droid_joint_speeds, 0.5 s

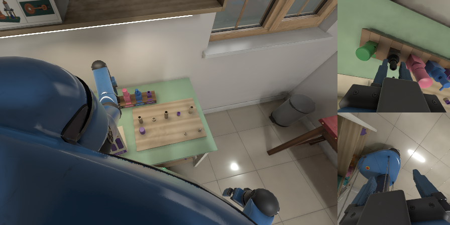R joints 7 -33 136 0 -103 -2, 230 -235 131, 0 0 -100, -8 -100 0, 94. L joints 52 35 59 0 -94 0, 421 657 128, 0 0 -100, 79 -62 0, 31. Torso joints 731. Base. Head 30 59. Camera 89 34 891, 44 26 -86, 50 -87 0

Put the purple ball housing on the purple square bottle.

[0.00, 0.00, 0.00, 0.00, 0.00, 0.00, 0.00, -0.19, -0.19, 0.61, 0.01, -0.43, 0.16, 0.61, 0.000, 0.000, 0.000, 0.000, 0.00, 0.00]
